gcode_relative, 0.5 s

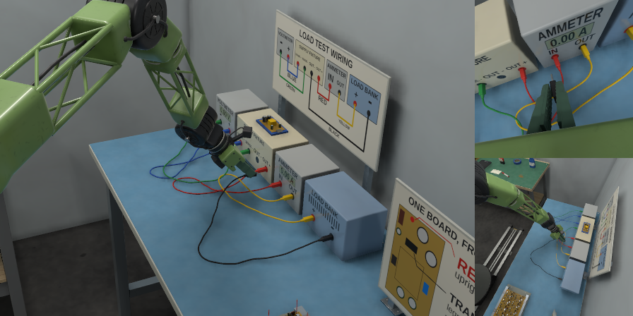R 1129 -8 79, 49 -44 -75, -67 -75 0, 10. Base. Camera -228 -719 1015, 75 42 -50, 50 -87 2

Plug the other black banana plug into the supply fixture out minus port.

G91 G1 X73.2 Y70.6 Z-16.8 A-0.1 B0.2 C5.8 S0.0
